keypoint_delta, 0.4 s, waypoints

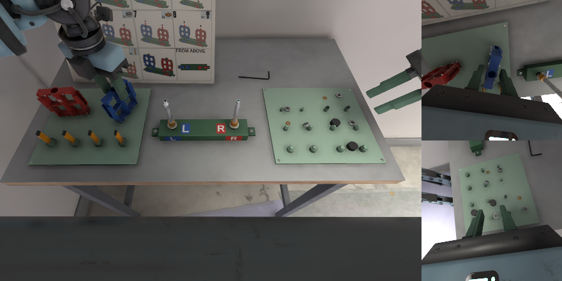R 370 344 300, -62 79 0, 0 -1 100, 36. L -227 357 339, -1 100 0, 92 1 -39, 36. Base. Head 0 60. Camera 436, 0 87 50, 100 0 0

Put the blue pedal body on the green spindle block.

R500500500 L500502500467499514533500486 E500500
